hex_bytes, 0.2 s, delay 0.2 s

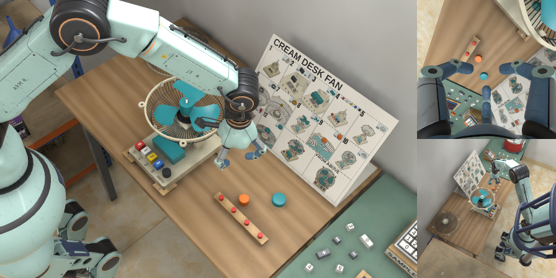R 68 990 654, -1 100 1, 65 0 76, 50, tips 0 -33 134, 28 16 133, -29 16 134. Base. Camera 1168, 0 81 58, 100 0 0

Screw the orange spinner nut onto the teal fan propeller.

7567A59E87F97E0489A4C800800800800800800800800800800800800
